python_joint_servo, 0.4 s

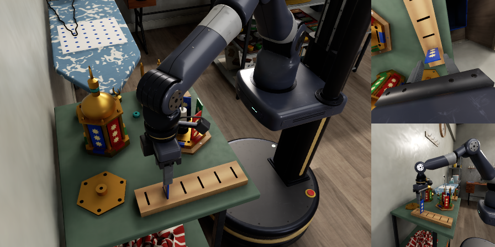R joints -32 53 53 0 73 32, 562 313 114, 2 0 -100, -1 100 0, 52. Torso joints 480. Base. Camera 671 752 683, -25 -68 -68, -94 34 0
arm.servo_j([-0.559, 0.920, 0.929, -0.006, 1.274, 0.555])
arm.gripper.move(0.052)
torso.move(0.480)
base.move(0.000, 0.000, 0.000)

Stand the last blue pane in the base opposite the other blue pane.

arm.servo_j([-0.562, 0.926, 0.936, -0.012, 1.259, 0.560])
